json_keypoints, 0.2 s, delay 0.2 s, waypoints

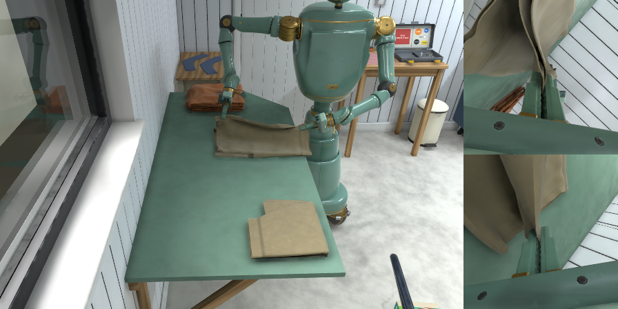R 260 -577 105, 70 -20 -68, 70 0 72, 3. L 356 -178 85, 1 -94 -34, 44 -30 85, 3. Base. Camera 2027 -561 1039, -83 1 -55, 2 100 0
{"right": {"points": [175.3, -552.5, 186.6, 251.6, -576.8, 96.5, 267.8, -576.8, 113.2]}, "left": {"points": [355.1, -65.3, 125.6, 361.1, -181.7, 94.7, 350.9, -174.7, 75.1]}, "base": [0.0, 0.0, 0.000]}

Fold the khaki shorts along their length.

{"right": {"points": [159.5, -554.1, 160.3, 240.1, -577.0, 73.6, 255.1, -577.0, 90.5]}, "left": {"points": [347.7, -64.4, 111.9, 352.7, -180.4, 80.3, 345.6, -174.2, 62.6]}, "base": [0.2, 0.0, 0.000]}
